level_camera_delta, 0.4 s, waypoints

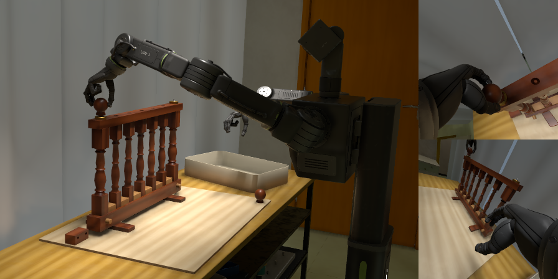R 122 385 2193, -16 92 -36, -95 -25 -20, 50, tips 12 8 105, 20 70 105, 5 70 105, -8 34 55, -18 33 50. L -326 229 1720, 0 100 0, 97 0 -25, 43, tips 12 -10 105, 20 -66 105, 6 -67 105, -9 -36 47, -18 -35 43. Base. Camera 658, 1 19 98, 100 -4 0

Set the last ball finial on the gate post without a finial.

R500500500500500500501t500500500i500500500m500500500r500500500l500500499 L513462495500500500515t501507500i500491500m500492500r500502507l500501505 B500500500
